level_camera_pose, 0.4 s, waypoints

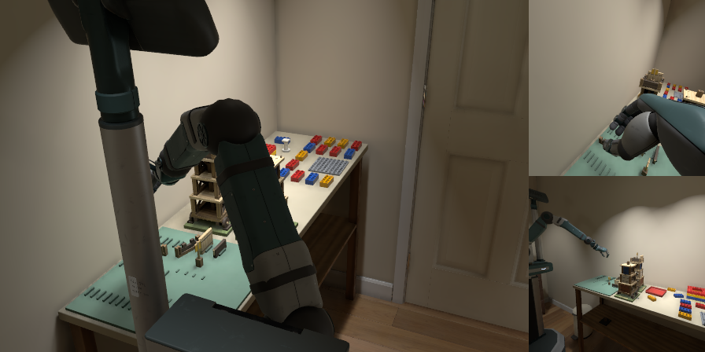R -327 649 1248, -60 79 13, 18 -2 98, 19, tips 15 30 124, 21 64 126, 4 64 126. Base. Camera 931, -1 44 90, 100 3 0
R418662562440579513518498598019t500500500i500500500m500500500 B500500500

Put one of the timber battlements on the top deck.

R415695586438576518526498597019
